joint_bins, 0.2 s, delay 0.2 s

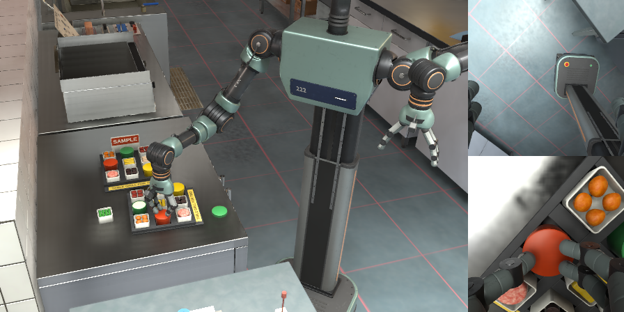R joints 14 24 80 23 -95 88, 483 -403 63, 1 -2 -100, -4 -100 2, 23, tips 0 -19 144, 12 21 146, -12 20 146. L joints 12 121 139 -60 77 -48, 309 330 442, 0 0 -100, 0 -100 0, 126, tips 0 75 145, 12 -74 147, -12 -74 147. Torso joints 891. Base. Camera 1633 476 1226, -74 -39 -55, -47 88 2

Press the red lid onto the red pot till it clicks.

128 128 129 128 128 128 0 128 128 128 128 128 128 128 128 128 129 126 129 127 130 129 255 128 128 128 128 128 128 128 128 128 128 128 128 128
